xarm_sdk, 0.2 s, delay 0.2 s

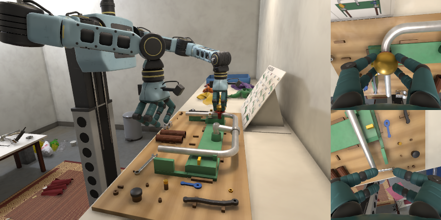R 395 -382 162, 0 0 -100, -28 -96 0, 25, tips 19 -21 109, 19 20 109, -19 20 109, -19 -21 109. L 546 71 107, -1 0 -100, -9 -100 0, 36, tips 19 26 130, 19 -26 131, -19 -27 131, -19 25 130. Base. Camera 596 -900 364, -30 92 -26, 95 30 -6
right.set_servo_cartesian([395.2, -381.6, 162.2, -179.9, 0.0, -16.1])
right.set_gripper_position(190)
right.move_thumb(18.6, -20.9, 108.6)
right.move_index(18.6, 20.3, 108.6)
right.move_middle(-18.6, 20.3, 109.3)
right.move_ring(-18.6, -20.7, 109.3)
left.set_servo_cartesian([546.3, 70.6, 106.5, -179.9, 0.4, -5.1])
left.set_gripper_position(275)
left.move_thumb(18.8, 26.2, 130.1)
left.move_index(18.6, -26.1, 130.6)
left.move_middle(-18.6, -26.5, 130.5)
left.move_ring(-18.6, 25.4, 130.3)
base.move(0.0, 0.0, 0.0)

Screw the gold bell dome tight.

right.set_servo_cartesian([395.2, -381.5, 162.3, -179.9, 0.0, -16.1])
right.move_thumb(18.6, -20.9, 108.5)
right.move_index(18.6, 20.3, 108.5)
right.move_middle(-18.6, 21.0, 109.3)
right.move_ring(-18.6, -20.7, 109.2)
left.set_servo_cartesian([546.8, 71.0, 106.0, -179.9, 0.0, -67.5])
left.set_gripper_position(165)
left.move_thumb(18.6, 18.4, 128.0)
left.move_index(18.6, -12.7, 127.0)
left.move_middle(-18.6, -12.4, 126.8)
left.move_ring(-18.6, 12.2, 126.7)
base.move(0.1, -0.1, 0.0)
